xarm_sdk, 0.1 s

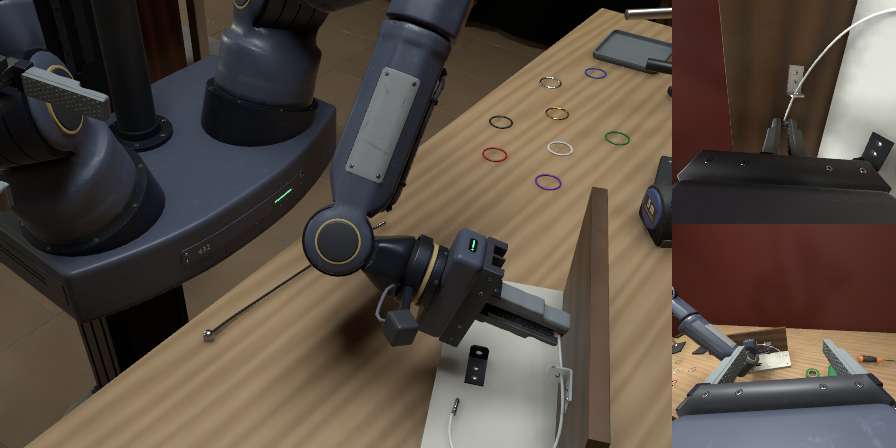R 266 -276 1131, 94 33 -14, 33 -94 -2, 110. L 573 16 901, 87 39 -29, -26 -12 -96, 9. Camera 726 -500 1439, -49 60 -64, 77 63 0
right.set_servo_cartesian([265.8, -275.8, 1131.3, -171.6, -82.1, 10.8])
right.set_gripper_position(850)
left.set_servo_cartesian([573.1, 16.4, 901.2, -106.7, -0.1, -65.8])
left.set_gripper_position(73)

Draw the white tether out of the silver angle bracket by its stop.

right.set_servo_cartesian([265.6, -275.9, 1131.3, -172.1, -82.1, 11.2])
left.set_servo_cartesian([555.4, 54.3, 926.3, -106.6, -0.1, -65.6])
left.set_gripper_position(3)
